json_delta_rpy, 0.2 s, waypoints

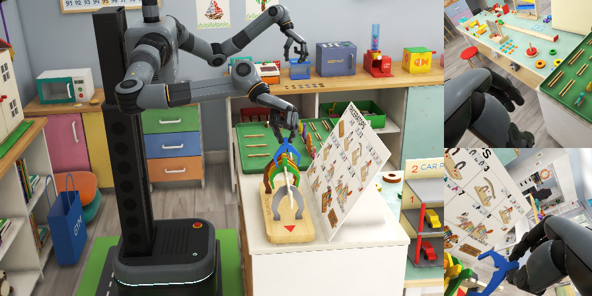R 489 -664 264, 3 -43 -90, 91 -36 21, 1, tips 17 33 123, 24 58 125, 6 45 63, -14 43 57. L 633 275 255, -22 -24 -95, -92 36 12, 42, tips 17 -17 124, 26 -76 125, 6 -76 124, -13 -40 66. Base. Camera 344 -1961 814, -2 92 -40, 100 0 -6

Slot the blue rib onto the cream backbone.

{"right": {"position": {"x": 0.0, "y": -0.5, "z": -31.5}, "rotation": {"roll": 0.0, "pitch": 0.3, "yaw": 2.2}, "grip": 0.00, "thumb": {"thumb_x": 2.7, "thumb_y": 10.2, "thumb_z": -3.1}, "index": {"index_x": -1.0, "index_y": -9.6, "index_z": -3.0}, "middle": {"middle_x": 0.0, "middle_y": 0.1, "middle_z": 0.0}, "ring": {"ring_x": 0.1, "ring_y": 0.1, "ring_z": 0.0}}, "left": {"position": {"x": 0.1, "y": 0.2, "z": 0.1}, "rotation": {"roll": -0.5, "pitch": 0.2, "yaw": -0.2}, "grip": 0.45, "thumb": {"thumb_x": -0.1, "thumb_y": 0.5, "thumb_z": 0.0}, "index": {"index_x": 0.5, "index_y": 0.0, "index_z": 0.0}, "middle": {"middle_x": 0.0, "middle_y": -0.5, "middle_z": -0.1}, "ring": {"ring_x": -0.1, "ring_y": 0.0, "ring_z": 0.1}}, "base": {"forward": 0.0, "left": -0.1, "turn_left": 0.0}}
